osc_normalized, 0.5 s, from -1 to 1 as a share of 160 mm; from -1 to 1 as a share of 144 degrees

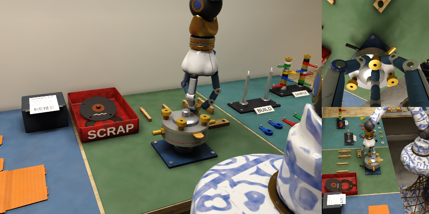R 452 -92 120, 0 0 -100, -100 0 0, 25, tips 0 -20 147, 18 11 146, -18 10 146. Base. Camera -65 379 429, 75 -52 -42, -56 -83 3

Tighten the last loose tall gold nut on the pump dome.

[0.000, -0.002, -0.003, -0.001, 0.000, -0.210, 0.92, 0.000, 0.056, -0.022, -0.060, -0.029, -0.022, 0.058, -0.036, -0.028, 0.000, 0.000, 0.000]
